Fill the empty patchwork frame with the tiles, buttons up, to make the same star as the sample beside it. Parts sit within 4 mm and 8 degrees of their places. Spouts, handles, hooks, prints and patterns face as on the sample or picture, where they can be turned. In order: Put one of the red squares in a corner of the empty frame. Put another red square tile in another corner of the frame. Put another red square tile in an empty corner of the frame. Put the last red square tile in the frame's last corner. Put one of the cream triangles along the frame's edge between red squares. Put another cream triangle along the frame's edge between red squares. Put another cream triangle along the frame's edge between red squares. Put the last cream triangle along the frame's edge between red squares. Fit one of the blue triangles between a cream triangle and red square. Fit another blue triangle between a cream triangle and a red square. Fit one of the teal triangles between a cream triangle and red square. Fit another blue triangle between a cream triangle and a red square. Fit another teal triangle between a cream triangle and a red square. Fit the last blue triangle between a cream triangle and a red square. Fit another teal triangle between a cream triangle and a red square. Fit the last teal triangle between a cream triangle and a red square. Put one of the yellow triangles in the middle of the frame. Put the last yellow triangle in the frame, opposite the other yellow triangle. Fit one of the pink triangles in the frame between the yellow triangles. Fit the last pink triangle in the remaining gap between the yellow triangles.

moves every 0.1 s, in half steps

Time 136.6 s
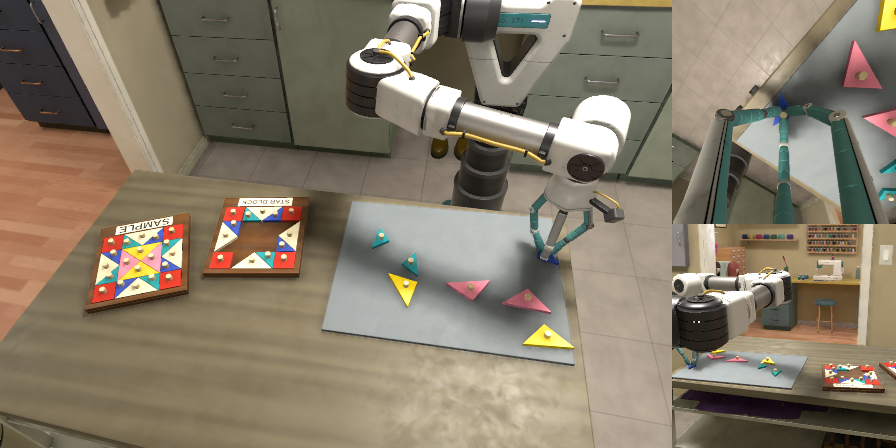C547 R589683396500600500400500500007t500489698i508505698m491505698e508607434

R503492501
R503480501
R499466503500504500500
R494458502500508500500
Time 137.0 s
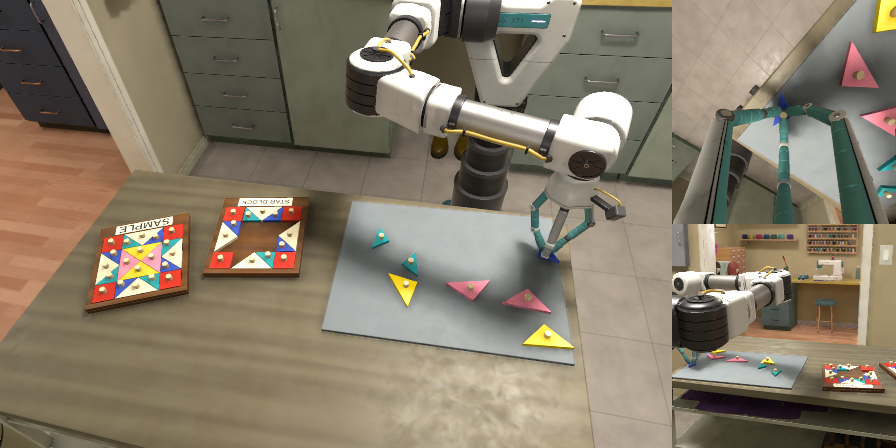C547 R588680396500600500400500500007t500489698i508505698m492505698e508606434

R478456503500514500500
R457460504500518500500
R428468505500524500500
R399478506500526500500
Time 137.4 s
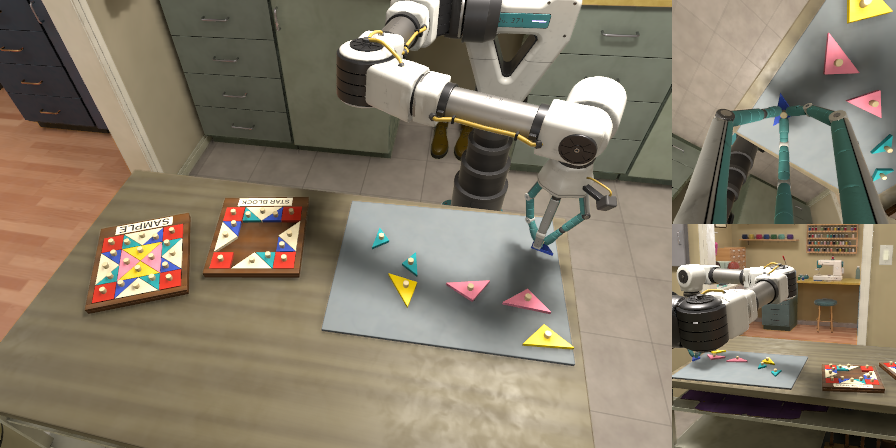C547 R582674397500600500400500510007t500489698i508505698m492505698e503603436

R378486507500528500500
R365492507501528502500e399496563
R360494508501528502500
R358496509501528502500
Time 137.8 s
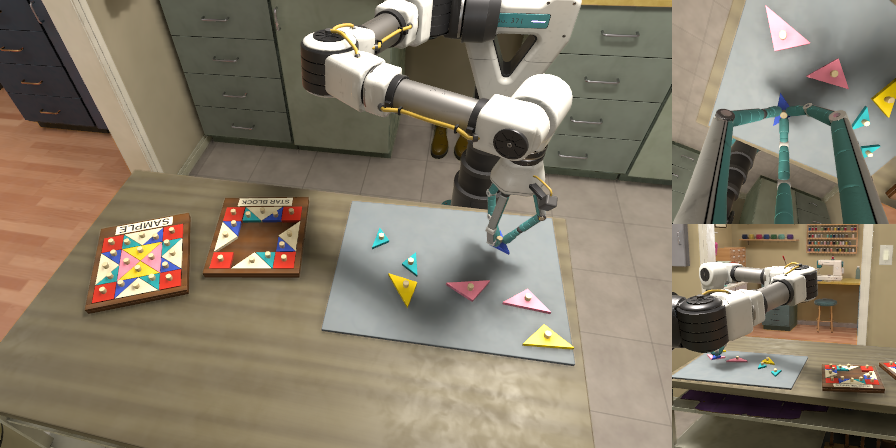C547 R562673397500600500403500525007t500489698i508505698m492505698e487602446

R355496508501528502500
R355498508501528502500
R355498508501528502500
R355498508500528500500
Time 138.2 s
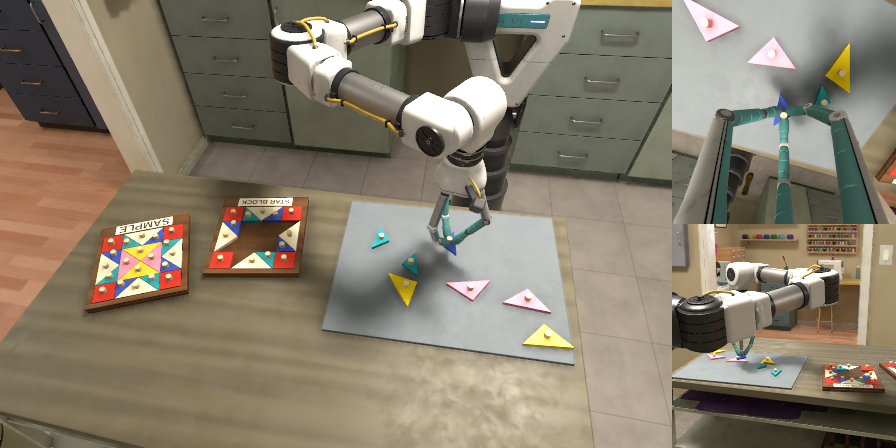C547 R538673398500600500408500540007t500489698i508505698m492505698e473603458

R355498508500528500500e433506583
R355498508501528502500
R355498508501528502500
R355498508501528502500
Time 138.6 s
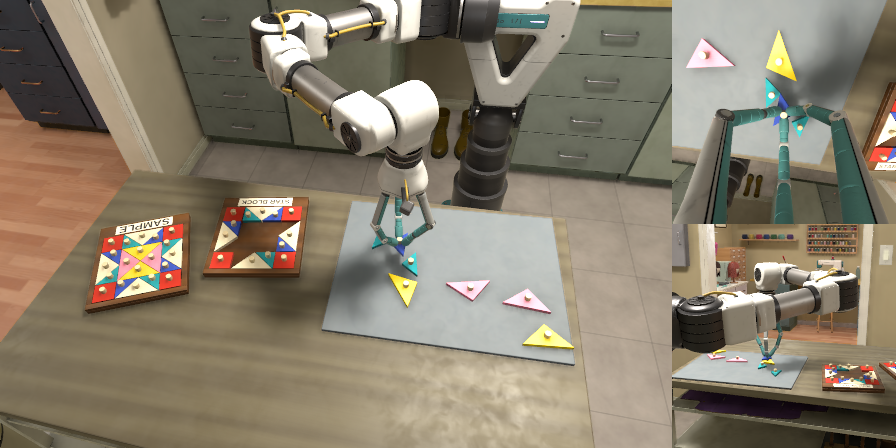C547 R514673400500600500416500554007t500489698i508505698m492505698e462604472

R355498508501528502500
R355498508501528502500
R355498508499528503500
R355496508498528501500e474506555
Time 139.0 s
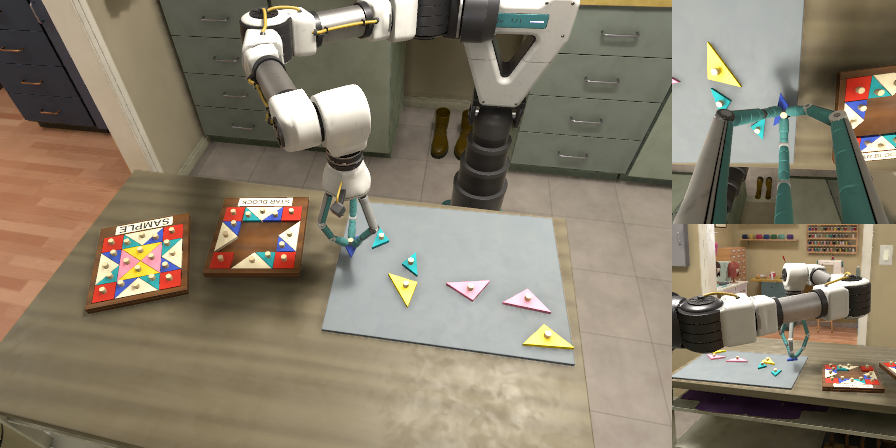C547 R490673400500600501425500566007t500490698i508505698m492505698e456606482

R355496508498528501500e478504549
R355496508501528502500e484500541
R355496508501528502500
R357498507501528502500
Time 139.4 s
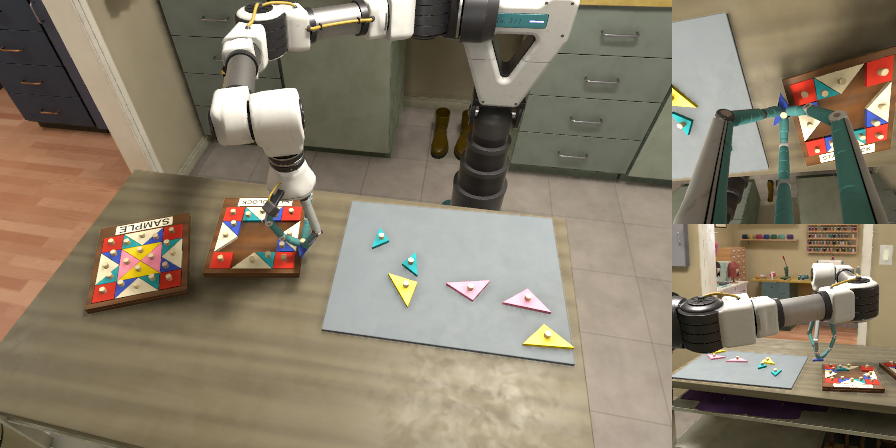C547 R466673401500600500436500577007t500490698i508505698m492505698e453606489

R361500508499528503500
R372504508499528503500
R389508507499526503500
R410510507499526503500
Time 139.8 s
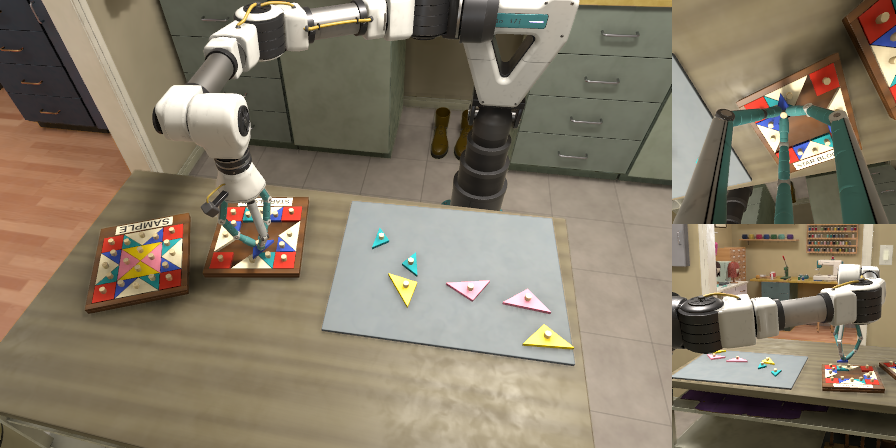C547 R445674402500600500449500586007t500490698i508505698m492505698e452607491

R434510505501522502500
R457508504501516502500
R477506501500510500500
R490502501498506501500
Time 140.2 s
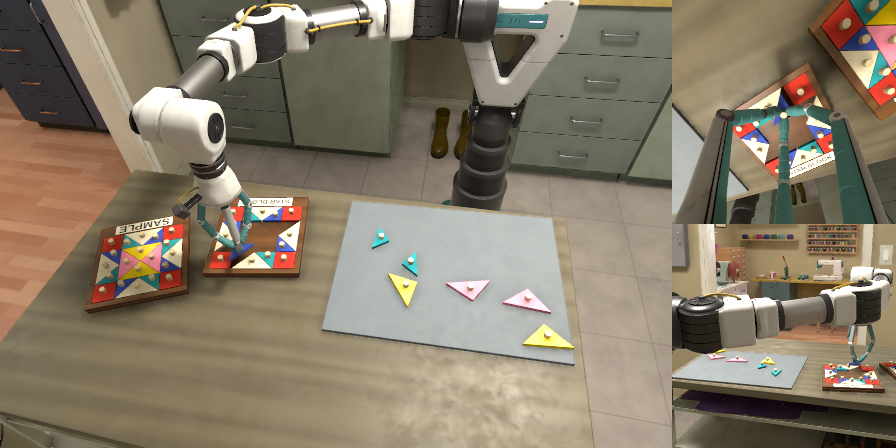C547 R435676403500600501458499591007t500490698i508505698m492505698e453608491

hold
hold
hold
R505506503
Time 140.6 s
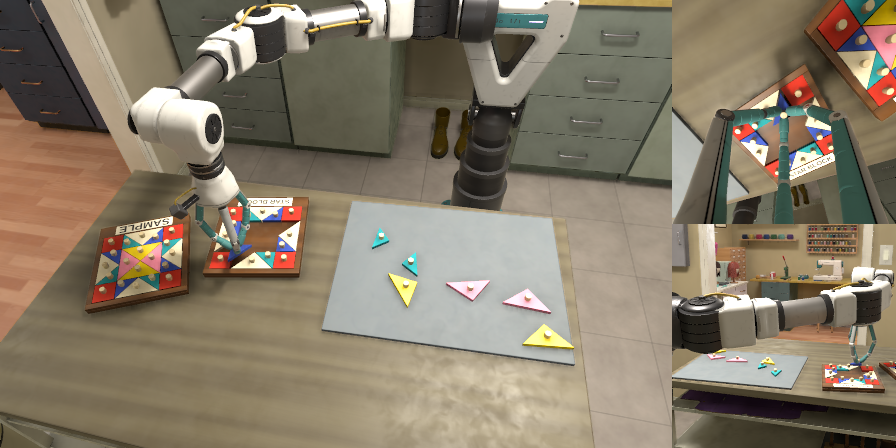C547 R435676403500600500459500591007t500490698i508505698m492505698e452608491

R503516503500498500500
R503522503
R503522501
R502518499
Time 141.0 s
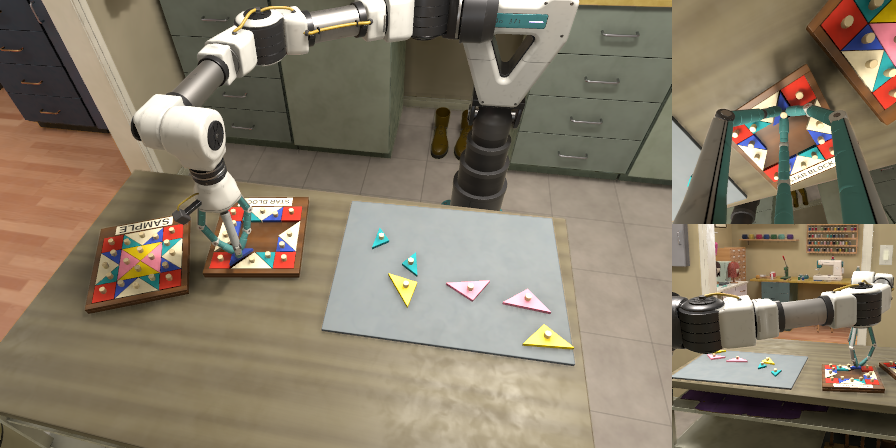C547 R435680403500600500459500591007t500490698i508505698m492505698e452609491

R504514499
R504508499
R504504499
R502502499
